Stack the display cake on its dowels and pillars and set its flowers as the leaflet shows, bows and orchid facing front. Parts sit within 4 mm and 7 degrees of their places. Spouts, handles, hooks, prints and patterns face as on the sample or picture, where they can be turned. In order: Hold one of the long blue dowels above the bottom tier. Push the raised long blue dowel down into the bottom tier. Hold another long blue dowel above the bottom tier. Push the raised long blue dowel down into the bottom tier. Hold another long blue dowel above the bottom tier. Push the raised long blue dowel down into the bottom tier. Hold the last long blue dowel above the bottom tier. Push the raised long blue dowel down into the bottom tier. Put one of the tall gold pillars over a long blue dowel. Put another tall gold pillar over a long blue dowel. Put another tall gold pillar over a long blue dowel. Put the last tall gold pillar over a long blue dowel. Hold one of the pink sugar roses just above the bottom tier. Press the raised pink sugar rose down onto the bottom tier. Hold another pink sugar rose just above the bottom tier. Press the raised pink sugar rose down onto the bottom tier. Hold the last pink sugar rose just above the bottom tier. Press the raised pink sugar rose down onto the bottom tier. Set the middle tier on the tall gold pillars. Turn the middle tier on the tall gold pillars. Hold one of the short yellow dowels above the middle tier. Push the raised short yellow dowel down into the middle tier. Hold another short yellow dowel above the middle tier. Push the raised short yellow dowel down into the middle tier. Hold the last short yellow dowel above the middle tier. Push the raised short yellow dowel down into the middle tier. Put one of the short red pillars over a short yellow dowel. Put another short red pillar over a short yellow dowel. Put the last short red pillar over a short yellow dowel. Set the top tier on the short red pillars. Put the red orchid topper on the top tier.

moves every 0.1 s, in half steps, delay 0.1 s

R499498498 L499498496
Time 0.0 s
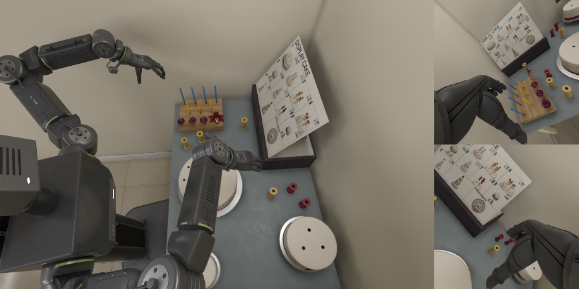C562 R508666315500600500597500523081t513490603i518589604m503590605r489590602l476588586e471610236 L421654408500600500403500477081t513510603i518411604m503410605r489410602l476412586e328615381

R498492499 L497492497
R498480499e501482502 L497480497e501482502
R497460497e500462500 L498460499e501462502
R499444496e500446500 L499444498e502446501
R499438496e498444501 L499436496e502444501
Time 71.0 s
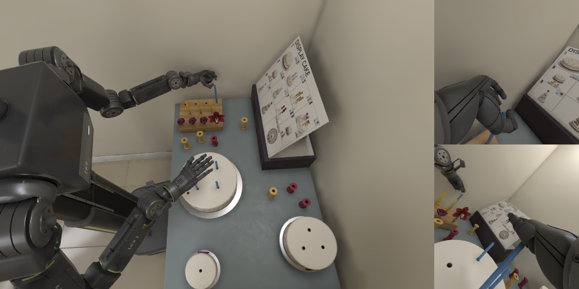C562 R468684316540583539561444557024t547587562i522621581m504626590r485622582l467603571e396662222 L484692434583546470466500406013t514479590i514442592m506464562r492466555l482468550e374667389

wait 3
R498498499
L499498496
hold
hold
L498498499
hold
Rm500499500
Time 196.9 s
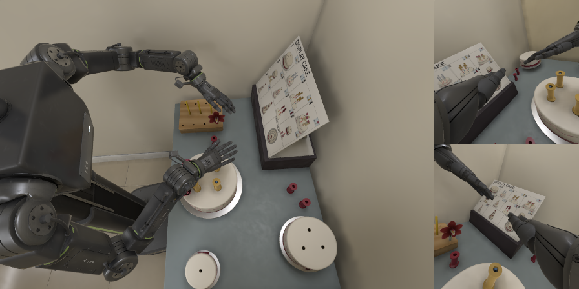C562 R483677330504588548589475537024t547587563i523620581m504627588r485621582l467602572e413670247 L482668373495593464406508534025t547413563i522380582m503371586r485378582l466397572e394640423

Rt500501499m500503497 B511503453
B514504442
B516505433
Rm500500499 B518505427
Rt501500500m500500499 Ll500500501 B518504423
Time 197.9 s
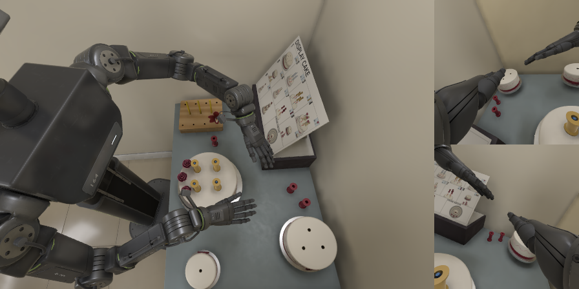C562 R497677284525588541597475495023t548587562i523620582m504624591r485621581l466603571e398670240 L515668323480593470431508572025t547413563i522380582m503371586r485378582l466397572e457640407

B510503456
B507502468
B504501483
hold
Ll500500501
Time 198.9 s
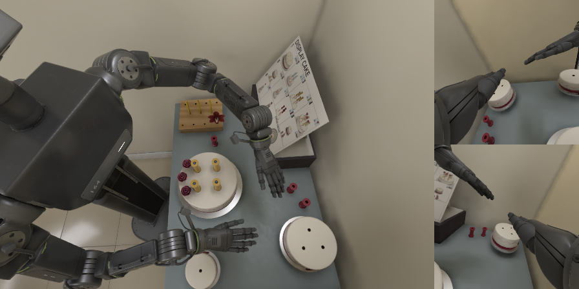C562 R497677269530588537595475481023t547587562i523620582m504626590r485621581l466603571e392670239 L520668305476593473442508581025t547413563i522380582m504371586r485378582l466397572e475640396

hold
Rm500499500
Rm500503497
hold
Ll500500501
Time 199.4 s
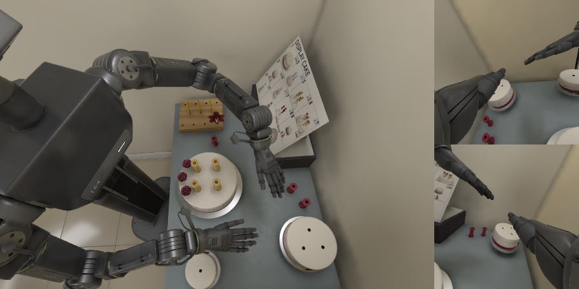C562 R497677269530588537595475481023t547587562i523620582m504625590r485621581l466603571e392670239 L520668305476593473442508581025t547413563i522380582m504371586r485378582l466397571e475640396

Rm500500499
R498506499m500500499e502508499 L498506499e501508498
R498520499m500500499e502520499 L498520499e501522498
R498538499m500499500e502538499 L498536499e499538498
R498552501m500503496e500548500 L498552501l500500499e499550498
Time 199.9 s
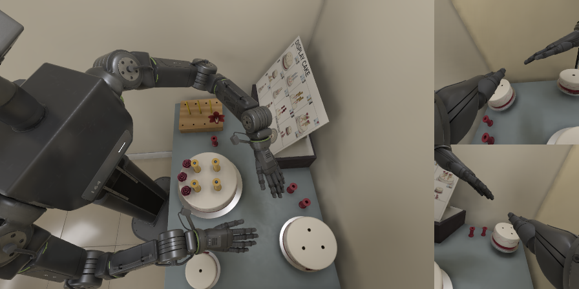C562 R497678269530588537595475481023t547587562i523620582m504626590r485621581l466603571e392671239 L520669305476593473442508581025t547413563i522380582m504371586r485378582l466397572e475641396

R498562501e498552501 L498560501e498556499
R498558501e498552501 L498558501e498554499
R496554499e500550500 L498552499e499552498
R496548499e500550500 L498550499e502550499
R498548499e502552499 L498548499e502552499
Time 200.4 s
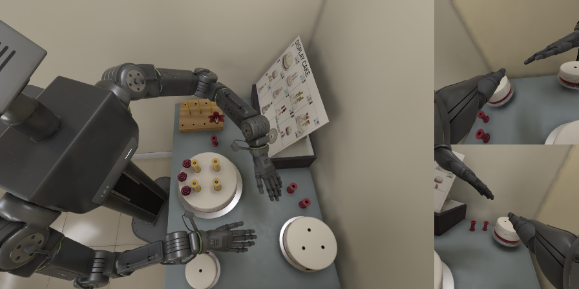C562 R497691269530588537595475481023t547587562i523620582m504626589r485621581l466603571e392681239 L520681305476593473442508581025t547413563i522380582m504371586r485378582l466397571e475652395

R498550499e502552499 L498550501e500552500
R498552501e502552499 L498550501l500500501e499554498
R498550501m500499500e502552499 L498550499e500552500
R498550501m500503496e502552499 L496550499e501552498
R498546499e504552499 L496546499e502550499
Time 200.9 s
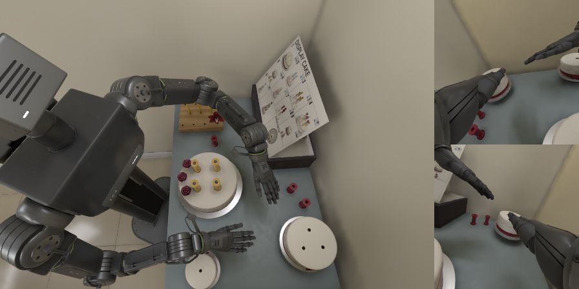C562 R497702269530588537595475481023t547587562i523620582m504625590r485621581l466603571e391692239 L520692305476593473442508581025t547413563i522380582m504371586r485378582l466397571e475663395

R498536499e506550498 L498536501e504548499
R498520499m500503496e506534498 L498520501
hold
Rm500499500
Rm500503497
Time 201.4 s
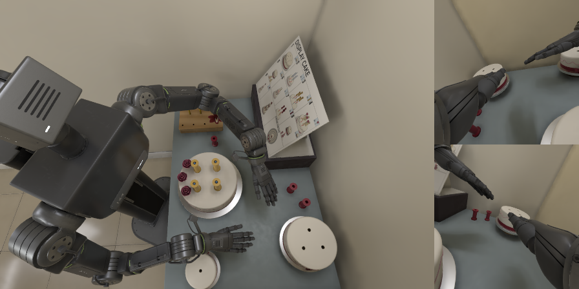C562 R497709269530588537595475481024t547587562i523620582m504626589r485621581l466603571e392701239 L520699305476593473442508581025t547413563i522380582m504371586r485378582l466397572e475672396

L498500499
hold
R499502498m500500499 L498498499
R504510484505504503500m500500499 L498484501499494504500
R511520466512510505500m500500499 L498468501496486509500
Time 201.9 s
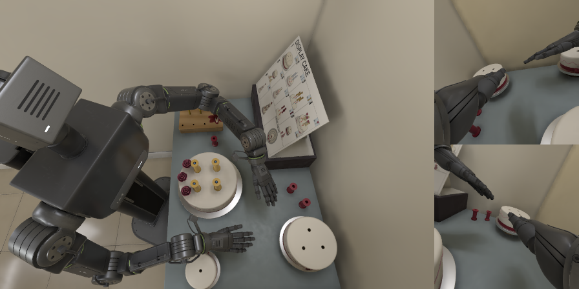C562 R497709269530588537595475481024t547587562i523620582m504628587r485621581l466603571e392701239 L520699305476593473442508581025t547413563i522380582m504371586r485378582l466397572e475671396

R520534440521518509500m500503496 L498446501494478516500
R528542421528526511500m500503496 L500434500491470521500
R538540414532530512500 L502436499491470521500
R548530420534530511500 L508450498491474519500
R559512438534530511500 L521468488491474519500
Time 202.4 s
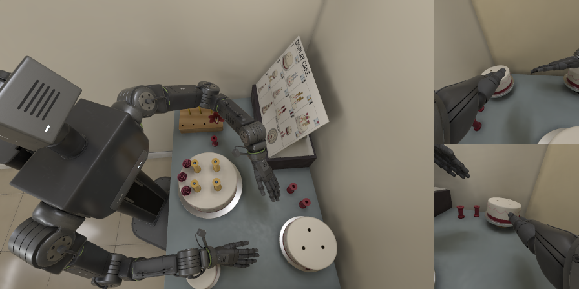C562 R502716257530583546593486465024t547587562i523620582m504626589r485621581l466603571e394701237 L520689304470589465429504570025t547413563i522380582m504371586r485379582l466397572e476669397

R566494454535530513500e568486489 L536482479491472521500
R568480468533532514500e573482488 L548492472490466524500
R567470479533530514500e573476477 L551496469489464526500
R563466486533530514500e571474478 L551498469489462526500
R562462491535530513500e567470473 L550500471489462526500
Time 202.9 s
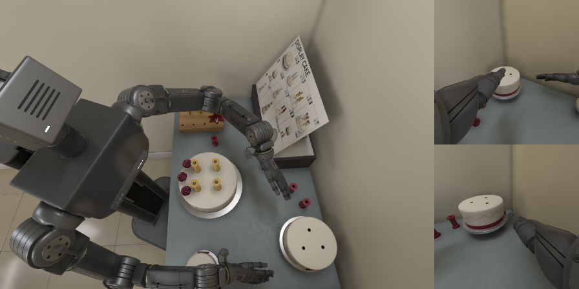C562 R515715248533574558584505446024t547587562i522620582m504626589r485621581l466603571e407698235 L527684301466581453416497555025t547413563i522380582m504371586r485378582l466397572e479671391

R559460496533530514500e565466473 L546500472489462526500
R560460498532532512500m500499500e565462473 L546500472489462526500
R558458500532530512500m500503496e564460478 L544500473489462526500
R559456502535530513500e565456480 L544502473489462528500
R561454503535530513500e567452481 L544502473491462527500
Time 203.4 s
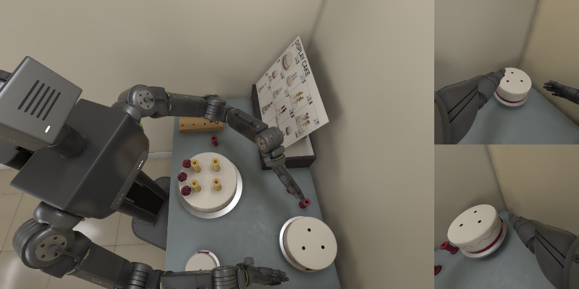C562 R530706247542560568567530432023t547587562i522620582m504625591r485621581l466603571e421691230 L539684293466568435406480528025t547413563i522380582m504371586r485379582l466397572e482673382

R564452505535530513500m500503496e570446484 L544502473491462526500
R568448506535530513500e573438488 L544500471489462526500
R572444505535530513500m500499500e577434501 L544500471489460526500
R576440505533530514500m500503497 L546500470489460526500
R578440505530530512500 L548500470489460526500
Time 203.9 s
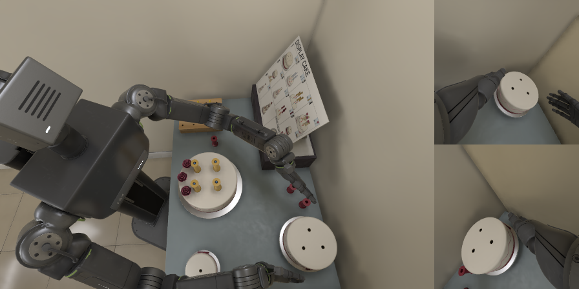C562 R545696248552547572547555431023t547587562i522620582m504626590r485621581l466603571e437679227 L549684287473556421408462504025t547413563i522380582m504371586r485379582l466397572e485674372

R566452506526524509500 L551502467489462526500
R549468505521518507500m500500499 L552502464489462526500
R526482503512512505500m500500499 L555502459491462527500
Rm500500499 L554502456491462526500
Rm500499500 L548502455492466523500
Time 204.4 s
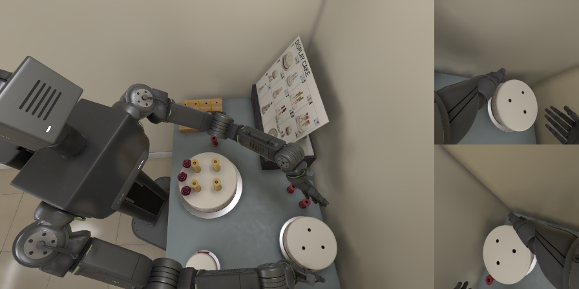C562 R559686250560538570531570436024t547587562i522620582m504626589r485621581l466603571e450668233 L562685280487544411419443483025t547413563i522380582m504371586r485379582l466397572e489672359

Rm500503496 L534504459493470519500
L510506470494476516500
L486506481495480512500
L479504491496488507500
hold
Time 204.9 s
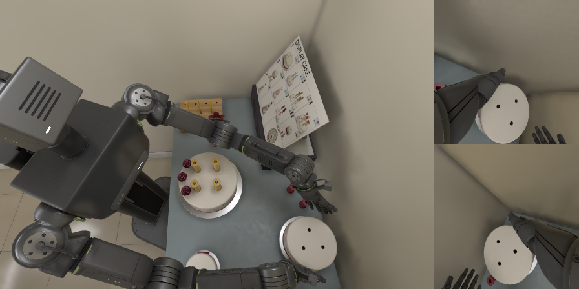C562 R559686249561538570530571436023t547587562i522620582m504626589r485621581l466603571e450667234 L569686272500538408434431471025t547413563i522380582m504371586r485379582l466397572e491669348

hold
hold
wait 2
Rm500499500
Rm500503496
hold
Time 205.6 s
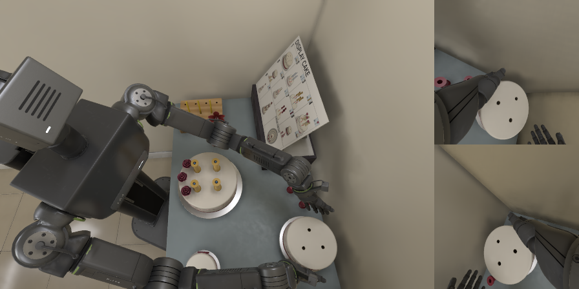C562 R559686249561538570530571436023t547587562i522620582m504625590r485621581l466603571e450667234 L567686271502537407436430470025t547413563i522380582m504371586r485379582l466397572e490671349

hold
R498516501m500503496 L496518501
R498536501 L496536501
R496556501m500499500 L496556501
R496562501m500503497 L498562501
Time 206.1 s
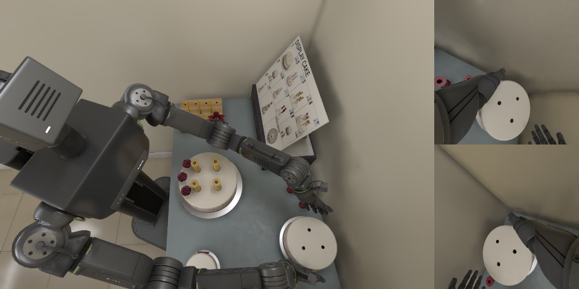C562 R559689249561538570530571436024t547587562i522620582m504626589r485621581l466603571e450668234 L567689272502537407436430470025t547413563i522380582m504371586r485379582l466397572e490672349

R496562501 L498562501
R496554501 L496554499
R498536507m500500499 L494534493
R501518512m500500499 L492518488
R504504520m500500499 L490504480
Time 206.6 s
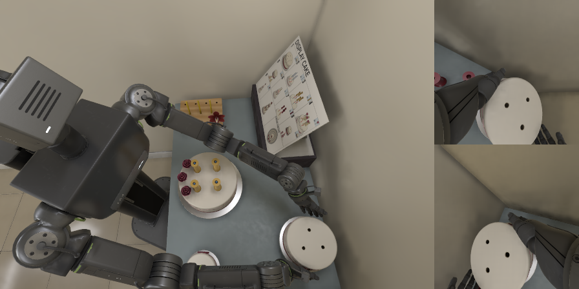C562 R559701250561538570530571436024t547587562i522620582m504628587r485621581l466603571e449670237 L567701271502537407436429470025t547413563i522380582m504371586r485379582l466397572e487675347

R507498525m500499500 L489500476
R506498527m500503496e513486511 L486498473
R508496529m500503496e513484509 L487498475
R508498527m500498502r500499501e512484505 L487496477
R507498525m499497503e512486507 L489498476i500501501l500499499
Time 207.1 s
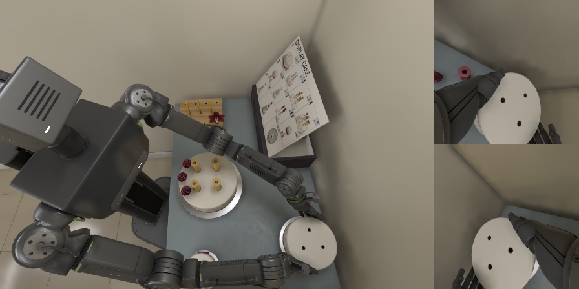C562 R561702254561539569529570435026t547587562i522620581m504630584r486623579l466603571e450669239 L565702267503538408435430469027t547413563i522379580m504369583r485375578l466396571e487675344

Ri500499501m499497503r499496505l500499501e508488506 Lr499504505
R504496520505496496500m499496504r499496506l500499501 Lm500505506r499504505
Ri500498502m498496504r499495507 Li500503504l500502502
Rm498495504l501499501 L492496486m499506507r499506508
Ri500497503r499493508 Li500504505r499507509
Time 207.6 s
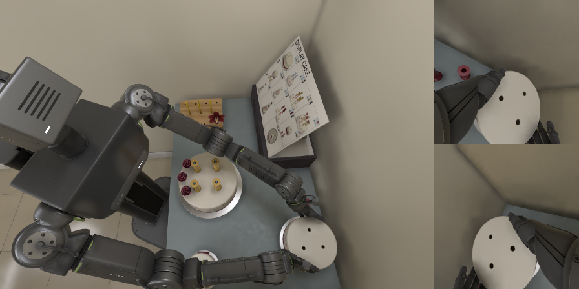C562 R561702255561540568528569433028t547587562i523622579m504633581r485626577l466604570e451668238 L565702266504540408435431467029t547413563i523376577m504367580r485373575l466394568e487674343

Rm499494505r499493509l501499502 Li500505506m499507508r499508510l500503504
R500490515i500497503m499495504r499492510 L492490486i500505507m499507509r499509511l500503503
R500482515i500495506m499494506r500491511 L492482486i500505507m499507509l501504504
R500474515i500494507m499494507r500489512l501497504 L491474484i500507508m499508509r500510511l501504504e507488496
R501468516i500494508m499494508r500489513l502497505 L489468484m500509511r500511512l502505506
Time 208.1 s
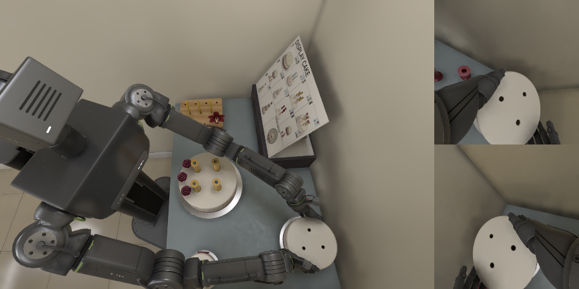C562 R561702255561541568528569433028t547587562i522623578m504632580r485627576l466605569e451668238 L565702266504540408436431467029t547413563i522376577m503368581r485374576l466396569e487674344

R499462517m500493508l502496505 L487462485m501510511r501513514l502506506
R497460519i501495506m501493509l503497505 L485462485i502507508m501510511r502513514l502505506
Ri501494507r502487514 L485468485i502507508m502511512r502514515l502504504
Ri501494507m501492509r503486515l504497504 Lr503513513l503503504
R502484520i501493508r503485515l504497505 Li501506506m502511511r503514514
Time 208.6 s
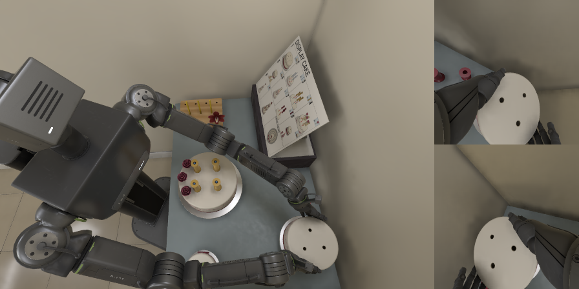C562 R561698255561540568528570434028t547587562i522623579m502632581r483626576l465605569e451668237 L565698266503540409436430467026t547413563i522379581m502369583r483376579l465397571e488673345

Rm502492509 Lm502512511l503503504
Ri500492508m502492510r503486514l504497504 L488486480m503512511r503515515
Ri500492508m501491510r503486514l504496505 Li501506506r503516515l503503503
Rr503486514 Lr503516515l503502503
Ri499493508m501491510r503485514l504496505 L486486479492504500500m502512512r503516515
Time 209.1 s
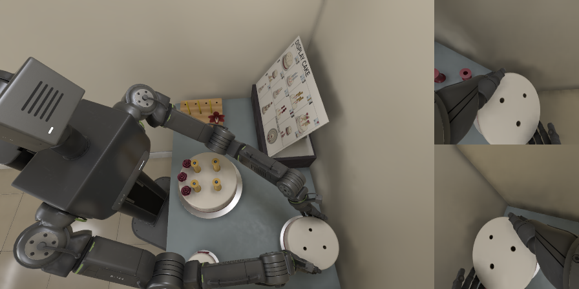C562 R561698254561541568528569434026t547587562i524621581m503631583r484624578l466603572e451668237 L566697267504541409436431466025t547413563i523380582m504370584r484376579l467397572e488673345

R502482522m501491510r503485515l504497503 Lr503517516
R502474520m501491510 L486478481r503518516l502502502
R500466521m501490511r504485515l505497503 L488468480m502513513
R500460523507498494500i498494506r504483516l505497502 L489460482492506500500r503519517
R501458525i498494506 L487460483i500505505
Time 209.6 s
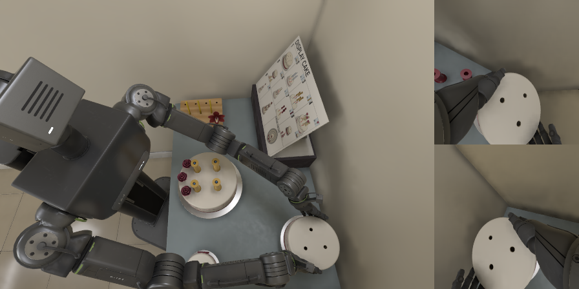C562 R561696254561541568527569433025t547587562i524620582m504630585r485623580l467602573e451667236 L566696267504541409437431466025t547413563i523380582m504370585r485377580l467397572e488673345

R502460530507500494500m501490510l504498501 L488462487492508500500i499505505r503519517
R503464534m501490510r503483515l504499500 L489466491r503520517
R499470542507500494500l504499499 L487470497491510498500m501513513l501502502
R494472545507500494500i497496504l503500499 L482474501491510498500r503521517
R490470544507500494500l502500498 L477472500492510500500i499504504m501513512r503521518l501501502
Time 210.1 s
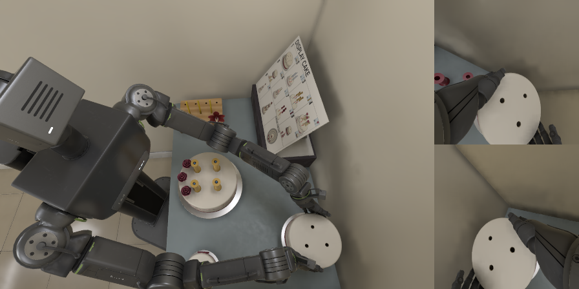C562 R561692256563541566525569432024t547587562i523619583m504629586r485623581l468603572e451667237 L566692269502541409436431467025t547413563i523380582m504370585r485377580l467398572e489672347

R486466539507500494500m501490509r504482515l501498500 L472468496490510501500m502514512l501501502
R485466535i498496504l501499500 L471466492490510501500r504521517l501501501
R485470533507498494500r505481516l500500499 L473470491
R490476530i499496504r505480517l500500501 L476474488492508500500r505522518
R495480526 Lm502513512
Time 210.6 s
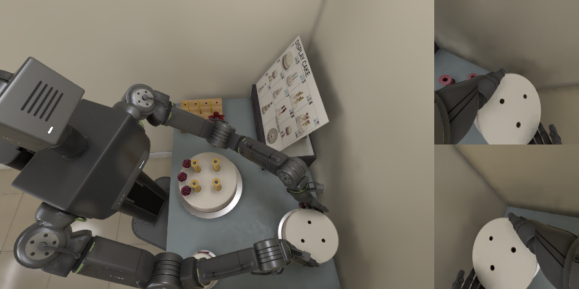C562 R558688259565541564523569432025t547587562i522620582m503630584r484623579l469603570e450669237 L563688272499541409435431469024t547413563i522381583m503371586r484377581l467398573e489673351

Rm502489511r506480517l499499502
Rr506479518 Lr505522518
Rl498499502 Li500503503r505523518l500500501
Rm503489511r506478518
R502480520i500496504l498498502 L486482479l500501500
R502470520m503488512r507477519e508478508 L486472479l500502502e503480489
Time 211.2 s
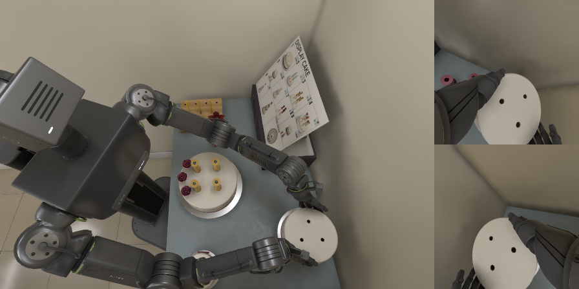C562 R557688260565541564523569432025t547587562i522620582m503630584r484623580l467604571e449670237 L563687272499541409435431470025t547413563i522381582m503371585r484377581l467397572e489673351

R502456520l499499501e508462508 L486456479i501502503r506524519l500501501e503466489
R502442522r507476519l499500501e507448509 L486442479m503513512l500500499e501452487
R500430523e509442510 L484432482i501502502e500446485
R500420523l499498502e509438510 L486422481i500502502r506525519e502442485
R502422522r506475520l500499501e509438510 L486424481e503442487
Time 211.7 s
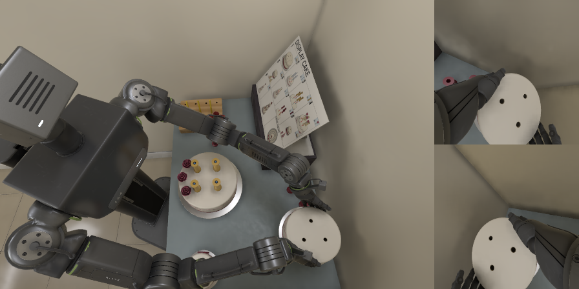C562 R558681260565541563523569431025t547587562i523620582m504630585r485623580l466604571e449663236 L563681272499541409435431470025t547413563i523380582m504371585r485377581l467398572e489666352

R502428522m502488512l500499501e509440510 L486428479l500499500e503444487
R502432522r506475520e509442510 L486436479m502513513r505526519e501446487
R502436522r506474520l500499502e507444510 L486438479i500501501e500448485
R502438522m502487511e507444510 L486440481i499501501m502514513r505526520e500448485
R500436523i499497504l500499501e507444510 L484438480r505526520e500448485
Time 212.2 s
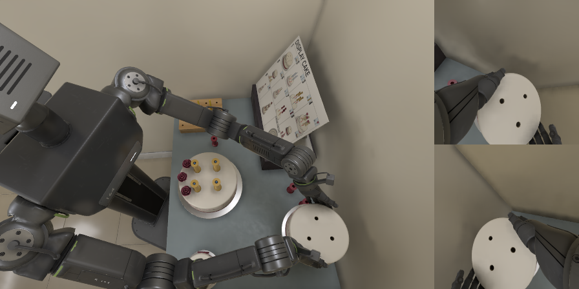C562 R558670260565541563523569431025t547587562i523620582m504629585r485623580l466603571e450652236 L563669272499541409435431469025t547413563i523380582m504371585r485377580l466396571e490654352

R500432523m502488511l501499501e507444510 L484434480r505527520e500446485
R500434523m502488511r506473520e507444510 L484436480m502513512e500446485
R502434522i499498503m502487511e507442510 L484436480e500446485
R502434522m501488511e507442510 L486436479m501513512e500446485
R502434522m501488511e507442510 L486436479m501514512e500446485
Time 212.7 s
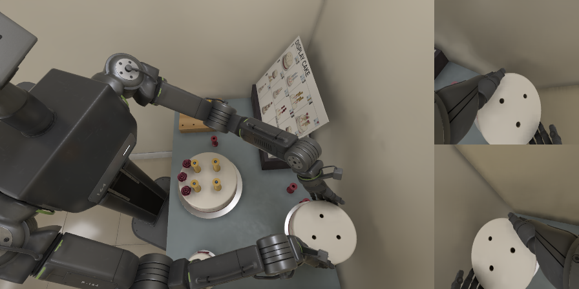C562 R557658260565542563523569431024t547587562i523620583m504628586r485622581l466602573e449641236 L563657272499542409435431469025t547413563i523380582m504371585r485377580l467396571e489644352

R500434523i499498502m501489511r506474519l501500499e507444510 L486434479m501514513e500446485
R500434523l501500498e507444510 L484436480e500446485
R500436523l501501498e508444512 L484438480e500448485
R502436522l500501498e508444512 L484438480i499501501e500448485
R503438524m501489510l500501497e508444512 L484440480m502515513e500448485
